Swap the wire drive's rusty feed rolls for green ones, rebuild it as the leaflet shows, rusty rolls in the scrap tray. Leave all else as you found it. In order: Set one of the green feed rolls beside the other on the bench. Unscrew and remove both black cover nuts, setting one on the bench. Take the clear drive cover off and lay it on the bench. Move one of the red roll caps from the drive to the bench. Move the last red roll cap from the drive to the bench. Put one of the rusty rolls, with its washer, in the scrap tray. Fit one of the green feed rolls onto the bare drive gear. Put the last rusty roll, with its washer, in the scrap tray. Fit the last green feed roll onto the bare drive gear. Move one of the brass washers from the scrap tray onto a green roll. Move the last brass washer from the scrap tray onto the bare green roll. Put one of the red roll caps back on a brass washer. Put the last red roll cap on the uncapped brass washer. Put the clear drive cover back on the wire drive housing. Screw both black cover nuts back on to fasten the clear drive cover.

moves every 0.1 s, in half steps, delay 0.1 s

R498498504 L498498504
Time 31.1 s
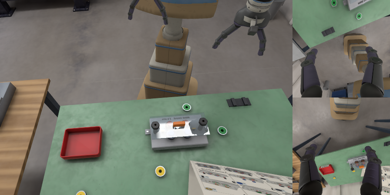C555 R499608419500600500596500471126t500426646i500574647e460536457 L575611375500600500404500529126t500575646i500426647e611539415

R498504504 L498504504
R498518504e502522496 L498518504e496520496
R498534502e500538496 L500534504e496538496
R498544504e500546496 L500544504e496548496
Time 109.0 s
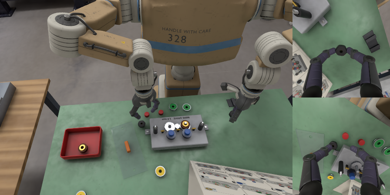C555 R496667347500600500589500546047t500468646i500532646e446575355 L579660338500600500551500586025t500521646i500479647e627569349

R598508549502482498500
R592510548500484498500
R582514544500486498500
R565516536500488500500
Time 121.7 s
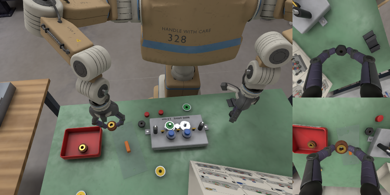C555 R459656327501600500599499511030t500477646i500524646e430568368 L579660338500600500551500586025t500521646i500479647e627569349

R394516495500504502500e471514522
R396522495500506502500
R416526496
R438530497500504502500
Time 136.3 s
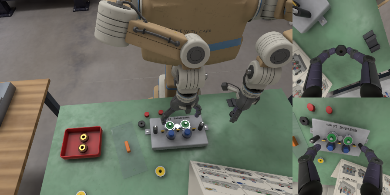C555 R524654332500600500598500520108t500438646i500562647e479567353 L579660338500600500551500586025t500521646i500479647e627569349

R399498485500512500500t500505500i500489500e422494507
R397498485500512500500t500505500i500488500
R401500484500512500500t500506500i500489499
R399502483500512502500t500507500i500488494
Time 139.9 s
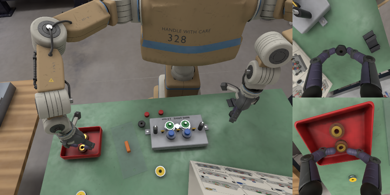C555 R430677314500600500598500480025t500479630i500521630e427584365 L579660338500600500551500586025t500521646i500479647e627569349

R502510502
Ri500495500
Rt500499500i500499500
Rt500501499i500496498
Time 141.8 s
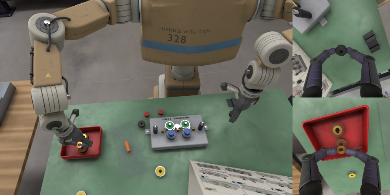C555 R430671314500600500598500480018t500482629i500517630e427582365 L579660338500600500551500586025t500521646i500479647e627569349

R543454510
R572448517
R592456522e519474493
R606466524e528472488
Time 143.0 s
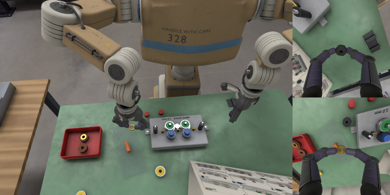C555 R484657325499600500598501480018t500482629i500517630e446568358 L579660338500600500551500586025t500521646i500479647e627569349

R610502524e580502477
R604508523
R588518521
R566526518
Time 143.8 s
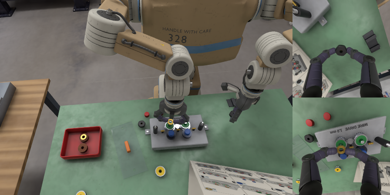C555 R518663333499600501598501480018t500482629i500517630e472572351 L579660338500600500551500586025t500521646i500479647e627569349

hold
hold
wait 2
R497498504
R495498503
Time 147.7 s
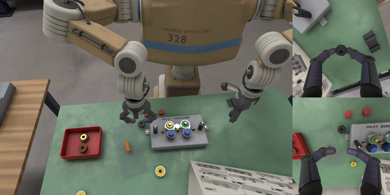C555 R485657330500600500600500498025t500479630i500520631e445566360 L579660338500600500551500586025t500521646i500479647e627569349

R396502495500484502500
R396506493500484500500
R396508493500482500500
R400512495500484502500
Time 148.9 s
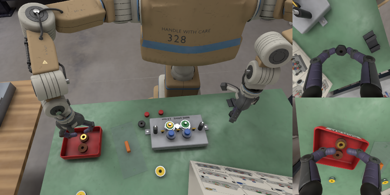C555 R429671326501600501595499531025t500479630i500520631e419579374 L579660338500600500551500586025t500521646i500479647e627569349

hold
hold
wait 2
R504496503
R506496503
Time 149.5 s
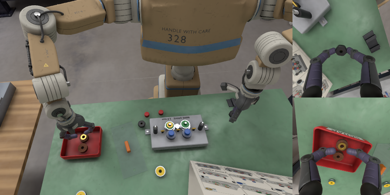C555 R428673325500600501595500532025t500479630i500520631e419581374 L579660338500600500551500586025t500521646i500479647e627569349

hold
R504496503
hold
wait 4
R504510501
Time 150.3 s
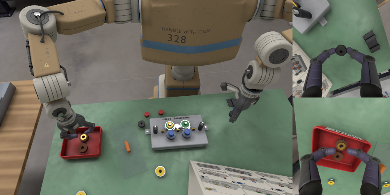C555 R429673325500600501595500532025t500479630i500520631e419581374 L579660338500600500551500586025t500521646i500479647e627569349

R504522501e499524494
R502526502e499526494
R502520502t500504501i500495500e501518494
hold
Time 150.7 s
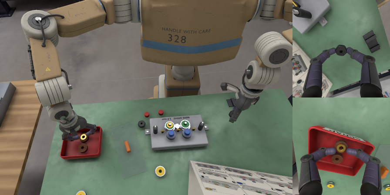C555 R429677325500600501595500532025t500479630i500520631e419584373 L579660338500600500551500586025t500521646i500479647e627569349

Rt500504500i500495499
R501498504t500499499i500499499
Rt500501498i500496498
Rt500502498i500495498
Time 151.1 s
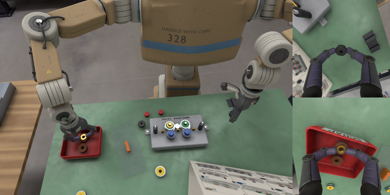C555 R429679325500600501595500532019t500482630i500517631e419585373 L579660338500600500551500586025t500521646i500479647e627569349

Rt500503499
hold
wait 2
R502482502
R502466502
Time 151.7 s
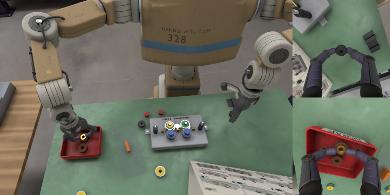C555 R429679325500600501595500532018t500482629i500516630e419585373 L579660338500600500551500586025t500521646i500479647e627569349

R504460501
R504466503
R502478502
hold
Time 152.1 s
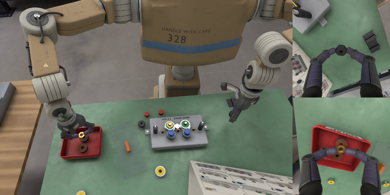C555 R429672325500600501595500532018t500482630i500516630e418582374 L579660338500600500551500586025t500521646i500479647e627569349

hold
hold
R508482503
R518468503
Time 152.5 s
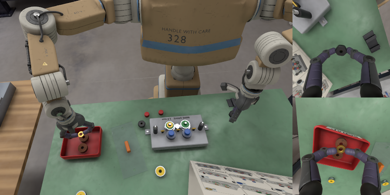C555 R429671325500600501595500532018t500482630i500516630e418582374 L579660338500600500551500586025t500521646i500479647e627569349

R548456505
R578452507
R600456511500500500500e533462479
R609468512e543462472
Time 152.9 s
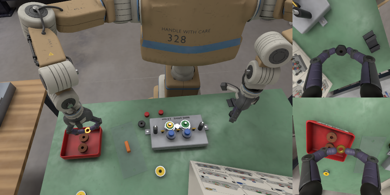C555 R441662326500600500595500532018t500482630i500516630e420578373 L579660338500600500551500586025t500521646i500479647e627569349

R611476512e548476465
R614482511e556478462
R614486511e564474461
R614490511e568480462
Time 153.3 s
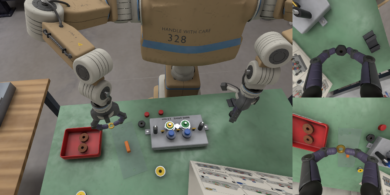C555 R465658328499600500595501532018t500482630i500516630e430571367 L579660338500600500551500586025t500521646i500479647e627569349

R614490511
R616492511
R615494513
R615496513
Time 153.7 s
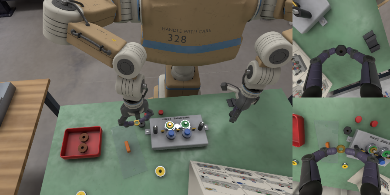C555 R489657330499600501595501532018t500482630i500516630e446567359 L579660338500600500551500586025t500521646i500479647e627569349

R614496511
R614498511e596502482
R614502511e601504488
R607508512e598512494
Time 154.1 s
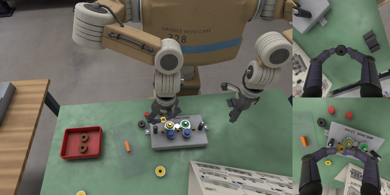C555 R514657332499600501595501532018t500482630i500516630e466568353 L579660338500600500551500586025t500521646i500479647e627569349

R592518509
R570526508
R542526506
R518522505t500503499i500495498
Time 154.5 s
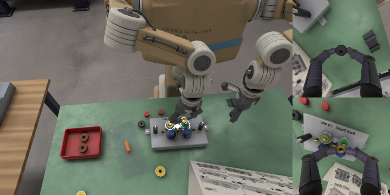C555 R532662333499600501595500532018t500482630i500516630e484571352 L579660338500600500551500586025t500521646i500479647e627569349

R502512502
R498502502
hold
hold
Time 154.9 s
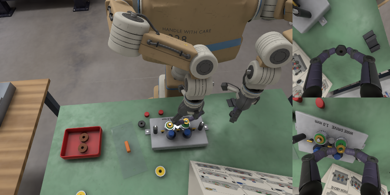C555 R533664333500600501595500532018t500482630i500516630e487574352 L579660338500600500551500586025t500521646i500479647e627569349

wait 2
R495498503
hold
R495498503
hold
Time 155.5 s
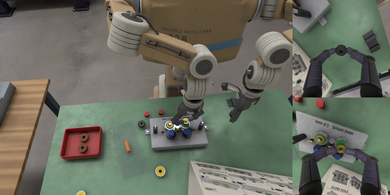C555 R533664333500600501595500532018t500481630i500516630e486574352 L579660338500600500551500586025t500521646i500479647e627569349

R498498502
hold
R500502502
R500508502
R502512502
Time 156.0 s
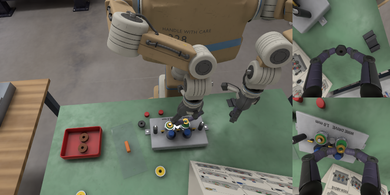C555 R533664333500600501595500532018t500481630i500516630e486574352 L579660338500600500551500586025t500521646i500479647e627569349

R502514502
R500514502
R498516502
R498514502
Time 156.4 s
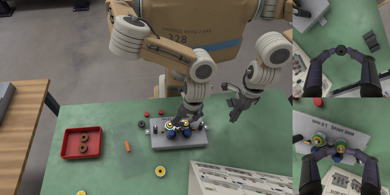C555 R533668333500600501595500532018t500482630i500516630e487577351 L579660338500600500551500586025t500521646i500479647e627569349

R497506504
hold
hold
hold
R498500502t500501499i500498499
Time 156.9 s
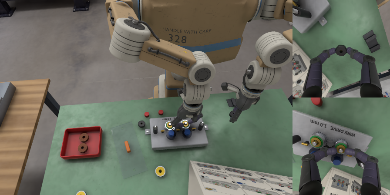C555 R533670333500600501595500532018t500482630i500516630e487578351 L579660338500600500551500586025t500521646i500479647e627569349

Rt500499500i500501500
Rt500497500i500503500
Rt500495500i500505500
R499496504t500497500
R499482504i500503500
R500464502
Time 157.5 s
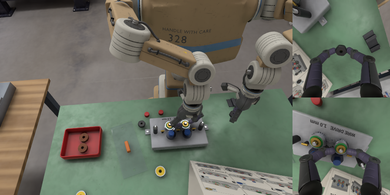C555 R533670333500600501595500532026t500478630i500520630e487578351 L579660338500600500551500586025t500521646i500479647e627569349

R498444502
R498434502i500501500
R498444502
R499466504
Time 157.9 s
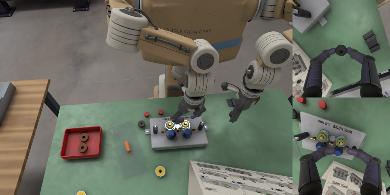C555 R533658333500600500595500532027t500478630i500521630e486572353 L579660338500600500551500586025t500521646i500479647e627569349

R499482504
hold
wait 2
Rt500498503i500502503
Rt500488511i500513511
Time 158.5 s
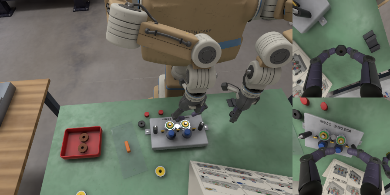C555 R533655333500600501595500532027t500478630i500522630e486569354 L579660338500600500551500586025t500521646i500479647e627569349

Rt500471517i500532517
Rt500457514i500540514
Rt500462506i500535506
Rt500475499i500524499
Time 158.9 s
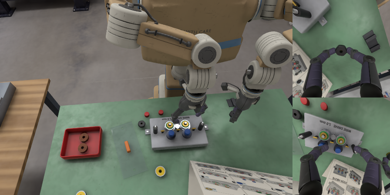C555 R533655333500600501595500532083t500450647i500550647e486569354 L579660338500600500551500586025t500521646i500479647e627569349

Rt500490498
hold
hold
R487498508500504500500t500512500i500488500e488492500
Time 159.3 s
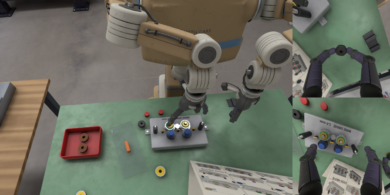C555 R533655333500600501595500532126t500426646i500573647e486569354 L579660338500600500551500586025t500521646i500479647e627569349

R474498512498506500500e475482502
R463496519500508500500t500511500i500489500e465486501
R456496522500510500500t500507499i500490499e458490500
R454498522500512500500t500506500i500489500e454494499
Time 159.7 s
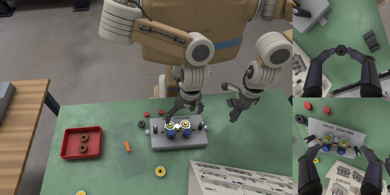C555 R529655335500600500596500528107t500438647i500561647e481566354 L579660338500600500551500586025t500521646i500479647e627569349

R454498522500512500500t500505500i500489500
R456498524502512500500t500506500i500488500
R454500524502512500500t500507500i500488500
R456502522500510500500t500508500i500488500
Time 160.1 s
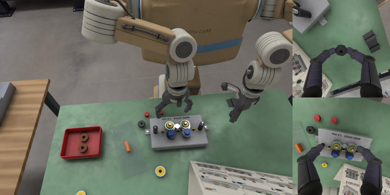C555 R519655340500600500598500519087t500445646i500549647e471565354 L579660338500600500551500586025t500521646i500479647e627569349

R456504522500510500500t500508500i500488500
R456506524502512500500t500508500i500488500
R456508522502512500500t500508500i500488500
R456510522500512502500t500508500i500489500
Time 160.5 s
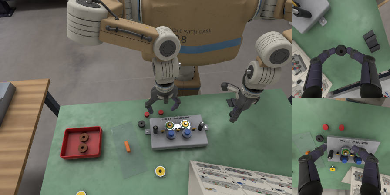C555 R510657344500600500599500511063t500455646i500535647e461566355 L579660338500600500551500586025t500521646i500479647e627569349

R458512522500512502500t500511500i500495500
R461516521500512500500t500512500i500496500
R463522519500512500500t500512500
R467528517502510500500t500502499i500495499e475516502
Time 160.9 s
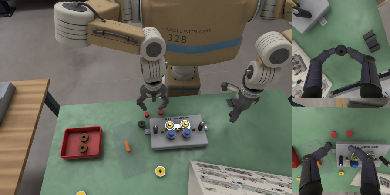C555 R501660348500600500600500502042t500467646i500526647e452569356 L579660338500600500551500586025t500521646i500479647e627569349

R471534516502510500500t500504499i500491498
R478538513500512500500i500498499
R484538510500512500500t500507499i500495499
R491532507500508502500t500502500i500505501
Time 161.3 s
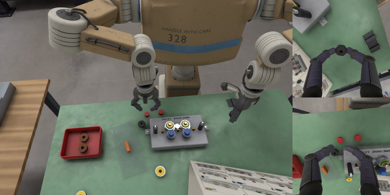C555 R495668351500600501600500494029t500473646i500519645e447573356 L579660338500600500551500586025t500521646i500479647e627569349

R497524504498506502500
R499510504498504500500t500499501
R499502504
hold
